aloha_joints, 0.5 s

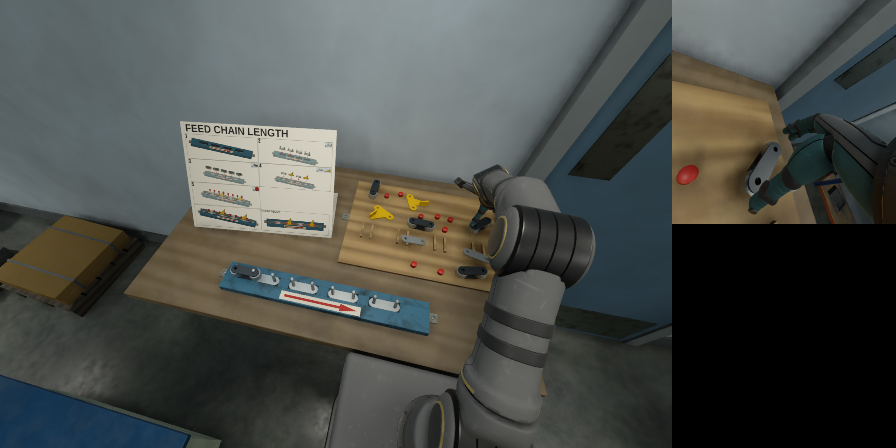R joints 5 40 -3 81 -39 36 70, 613 -128 915, 0 0 -100, 65 -76 0, 81, tips 13 -11 103, 20 89 104, 5 89 105. Torso joints 536. Base. Head 13 50. Camera 15 176 1504, 62 14 -77, 23 -97 0
[0.079, 0.704, -0.059, 1.414, -0.675, 0.637, 1.223, 1.00, 0.013, -0.011, 0.103, 0.020, 0.089, 0.104, 0.005, 0.089, 0.105, 0.536, 0.000, 0.000, 0.000, 0.229, 0.877]

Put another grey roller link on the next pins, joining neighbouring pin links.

[0.059, 0.724, -0.080, 1.439, -0.694, 0.600, 1.265, 1.00, 0.013, -0.010, 0.104, 0.020, 0.089, 0.105, 0.005, 0.090, 0.105, 0.536, 0.000, 0.000, 0.000, 0.229, 0.877]
